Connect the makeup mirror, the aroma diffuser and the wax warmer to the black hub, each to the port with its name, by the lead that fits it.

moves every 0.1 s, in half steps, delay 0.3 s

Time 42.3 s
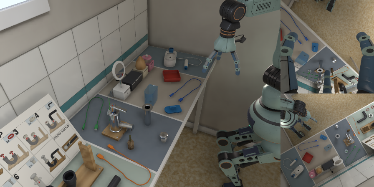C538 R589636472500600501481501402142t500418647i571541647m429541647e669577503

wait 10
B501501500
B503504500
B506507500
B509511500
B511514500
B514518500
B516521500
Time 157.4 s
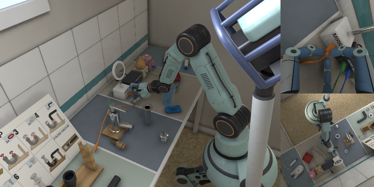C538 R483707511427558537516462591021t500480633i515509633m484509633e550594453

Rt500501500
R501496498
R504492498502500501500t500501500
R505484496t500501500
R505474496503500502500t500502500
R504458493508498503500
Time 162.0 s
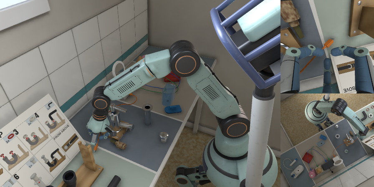C538 R446700421478598499409479463021t500482632i516509633m484509633e535598423

hold
R497508498489504495500t500497500i502501500m498501500
R494514498479508489500
R489520498473510487500m498501500
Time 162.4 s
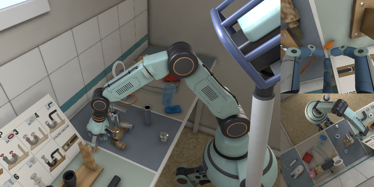C538 R446701420479598499410480462021t500482632i516509633m484509633e534598423

R489520495470510488500i501501500
R491518496470510488500
R491518496474508488500
R493518496484504492500
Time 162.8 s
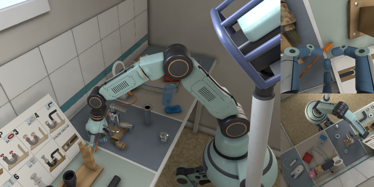C538 R444704419486598484406482471025t500479632i518510633m482510633e529603427

R497518493
R500514496
R499512497
R499508497
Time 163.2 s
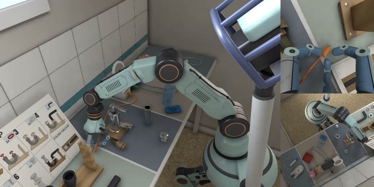C538 R443708418492595470404485478026t500479632i518510633m482511633e524608429

R499506497
hold
hold
Rt500505501i496497500m504497500
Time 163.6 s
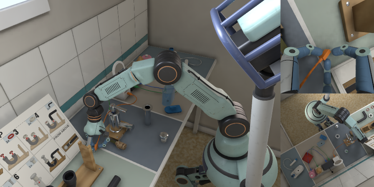C538 R443710417492595470404485478026t500479632i518510633m482511633e523609429

hold
Rt500505500i495497500m504497500
Rt500505500i495497500m505497500
Rt500501499i497499499m503499499
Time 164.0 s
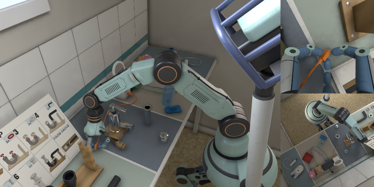C538 R443710417492595470404485478020t500483633i516509633m484509633e523609429

Rt500503498i495497497m505497497
Rt500500499i498499499m501499499
Rt500503499i496498498m503498498
Rt500505498i495497497m506496497
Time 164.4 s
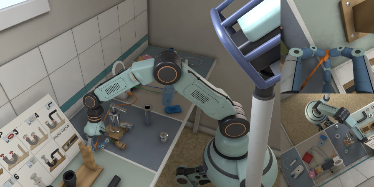C538 R443710417492595470404485478011t500486632i511506632m488507632e523609429

Rm505496497
R500500500500502500500t500503498i497498498m504497497
R499500502497506493500m504496497
R499500502495510485500i500499500
